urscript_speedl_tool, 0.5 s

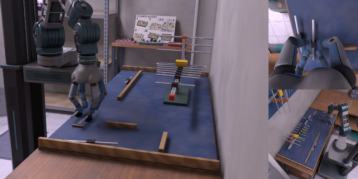R -152 381 1012, 0 100 0, 52 0 -85, 37, tips 0 -28 158, 28 0 158, 0 28 158, -28 0 157. Base. Camera 445, 1 29 96, 100 -3 0

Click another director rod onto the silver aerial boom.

speedl(in_tool([0.000, 0.002, 0.042, 0.00, -0.01, 0.00]), a=5)
rq_move(197)
set_thumb([0.000, 0.000, 0.000])
set_index([0.000, 0.000, 0.000])
set_middle([0.000, 0.000, 0.000])
set_ring([0.000, 0.000, 0.000])
set_base([0.000, 0.000, 0.000])
